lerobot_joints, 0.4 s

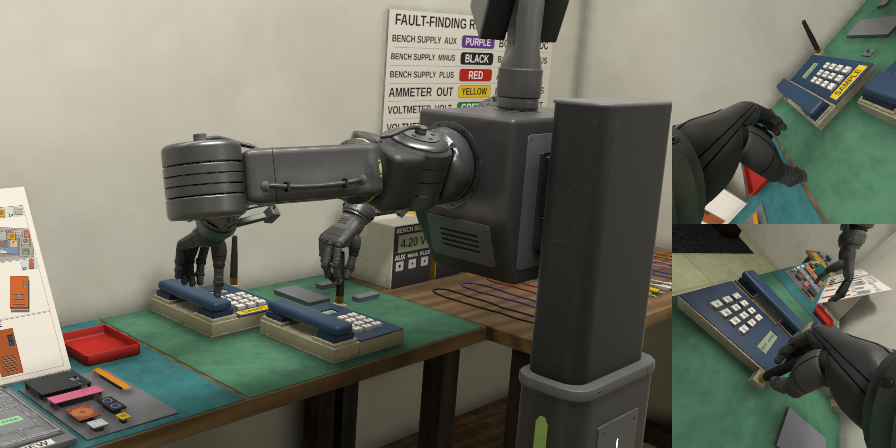R joints 97 35 -117 108 113 -34 -38, 429 -24 82, 0 1 -100, -7 100 1, 16, tips 12 25 104, 20 54 105, 5 54 105, -8 33 56, -18 33 50. L joints 106 86 -120 134 52 -53 52, 425 289 117, 0 0 -100, -99 17 0, 60, tips 12 -3 105, 17 -75 105, 4 -76 106, -11 -76 102, -22 -76 91. Torso joints 696. Base. Camera -717 1120 526, 70 -68 -21, -69 -72 5
{"right_j1.pos": 97.1, "right_j2.pos": 35.4, "right_j3.pos": -116.7, "right_j4.pos": 108.3, "right_j5.pos": 112.5, "right_j6.pos": -33.8, "right_j7.pos": -38.5, "right_grip.pos": 20, "right_thumb_x.pos": 12.3, "right_thumb_y.pos": 24.8, "right_thumb_z.pos": 104.3, "right_index_x.pos": 20.3, "right_index_y.pos": 53.7, "right_index_z.pos": 104.8, "right_middle_x.pos": 5.0, "right_middle_y.pos": 53.7, "right_middle_z.pos": 105.2, "right_ring_x.pos": -8.0, "right_ring_y.pos": 33.5, "right_ring_z.pos": 55.9, "right_little_x.pos": -18.1, "right_little_y.pos": 32.7, "right_little_z.pos": 49.9, "left_j1.pos": 105.8, "left_j2.pos": 85.5, "left_j3.pos": -119.7, "left_j4.pos": 134.3, "left_j5.pos": 52.1, "left_j6.pos": -52.8, "left_j7.pos": 51.8, "left_grip.pos": 75, "left_thumb_x.pos": 12.5, "left_thumb_y.pos": -2.6, "left_thumb_z.pos": 104.6, "left_index_x.pos": 17.4, "left_index_y.pos": -75.5, "left_index_z.pos": 105.5, "left_middle_x.pos": 3.6, "left_middle_y.pos": -75.8, "left_middle_z.pos": 105.6, "left_ring_x.pos": -10.6, "left_ring_y.pos": -75.7, "left_ring_z.pos": 101.9, "left_little_x.pos": -22.5, "left_little_y.pos": -76.2, "left_little_z.pos": 91.2, "t1.pos": 696.3, "forward.pos": 0.0, "left.pos": 0.0, "turn_left.pos": 0.0}

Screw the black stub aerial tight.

{"right_j1.pos": 87.9, "right_j2.pos": 23.8, "right_j3.pos": -104.6, "right_j4.pos": 86.4, "right_j5.pos": 128.4, "right_j6.pos": -72.6, "right_j7.pos": -92.6, "right_grip.pos": 11, "right_thumb_x.pos": 12.3, "right_thumb_y.pos": 28.8, "right_thumb_z.pos": 104.3, "right_index_x.pos": 20.3, "right_index_y.pos": 50.7, "right_index_z.pos": 104.8, "right_middle_x.pos": 5.0, "right_middle_y.pos": 48.7, "right_middle_z.pos": 105.2, "right_ring_x.pos": -8.0, "right_ring_y.pos": 33.8, "right_ring_z.pos": 55.5, "right_little_x.pos": -18.0, "right_little_y.pos": 32.7, "right_little_z.pos": 49.3, "left_j1.pos": 105.8, "left_j2.pos": 85.6, "left_j3.pos": -119.7, "left_j4.pos": 134.4, "left_j5.pos": 51.9, "left_j6.pos": -52.8, "left_j7.pos": 51.9, "left_grip.pos": 75, "left_thumb_x.pos": 12.6, "left_thumb_y.pos": -2.8, "left_thumb_z.pos": 104.6, "left_index_x.pos": 17.4, "left_index_y.pos": -75.4, "left_index_z.pos": 105.4, "left_middle_x.pos": 3.6, "left_middle_y.pos": -76.0, "left_middle_z.pos": 105.6, "left_ring_x.pos": -10.6, "left_ring_y.pos": -76.1, "left_ring_z.pos": 101.8, "left_little_x.pos": -22.6, "left_little_y.pos": -77.4, "left_little_z.pos": 91.1, "t1.pos": 696.8, "forward.pos": 0.1, "left.pos": -0.1, "turn_left.pos": 0.0}
